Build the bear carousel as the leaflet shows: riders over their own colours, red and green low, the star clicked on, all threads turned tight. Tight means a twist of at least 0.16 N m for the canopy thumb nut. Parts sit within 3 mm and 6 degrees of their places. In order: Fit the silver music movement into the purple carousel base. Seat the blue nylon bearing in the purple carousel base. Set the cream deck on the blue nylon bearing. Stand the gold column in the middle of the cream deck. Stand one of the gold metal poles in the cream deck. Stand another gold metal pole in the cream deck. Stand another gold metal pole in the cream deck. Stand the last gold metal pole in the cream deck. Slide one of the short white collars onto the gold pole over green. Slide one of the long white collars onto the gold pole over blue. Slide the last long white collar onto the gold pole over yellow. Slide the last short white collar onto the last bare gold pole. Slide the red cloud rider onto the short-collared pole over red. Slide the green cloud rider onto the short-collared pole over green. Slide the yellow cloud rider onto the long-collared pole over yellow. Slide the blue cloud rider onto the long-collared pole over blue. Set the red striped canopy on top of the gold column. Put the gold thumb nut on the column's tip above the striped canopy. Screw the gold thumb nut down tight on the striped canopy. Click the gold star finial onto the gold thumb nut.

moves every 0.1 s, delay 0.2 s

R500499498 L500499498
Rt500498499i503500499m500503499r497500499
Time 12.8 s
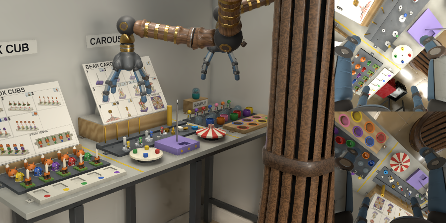C515 R563598796500600500424500435195t500390679i609500679m500609679r391500679e660490793 L459607720500600500576500565196t500610679i610500679m500390679r390500679e558545688

Rt500490494i510500495m500510495r490500495
Rt500481488i520500489m500520489r480500489
Rt500476483i525500485m500525485r475500485 L500500499
Rt500482485i520500486m500520486r480500486
Ri512500491m500512491r488500491
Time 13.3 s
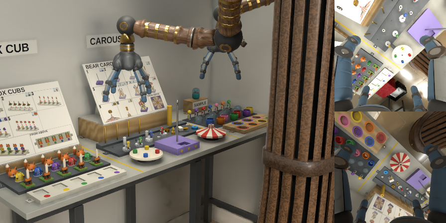C515 R563599796500600500424500435195t500377671i622500673m500622673r378500673e660490793 L459607720500600500576500565196t500610679i610500679m500390679r390500679e558545688

hold
hold
R500498499 L500499497
R498495498500502500500 L499499488
R495491498500505500500 L497499478
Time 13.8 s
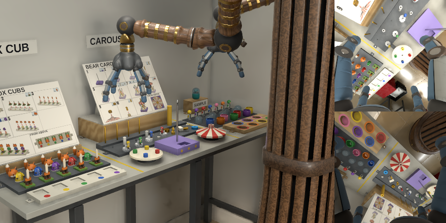C515 R563599796500600500424500435195t500363659i637500662m500637662r363500662e660490793 L459607720500600500576500565196t500610679i610500679m500390679r390500679e558545688

R494489497500506500500 L496500471
R493489497501506500500 L495500467
R493489497501506500500 L495500465
R492490497500506500500 L495500462
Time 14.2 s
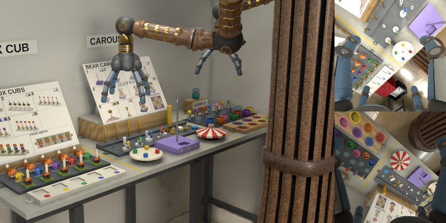C515 R561596796500600500420500440195t500363658i637500662m500637662r363500662e659489794 L458607712500600500576500565196t500610679i610500679m500390679r390500679e558547685

R492490497500505500500 L495500460
R491490497500505500500 L494500458e495507493
R490490497500506500500 L494500455e496497504
R490491497500506500500 L494500454e494495507
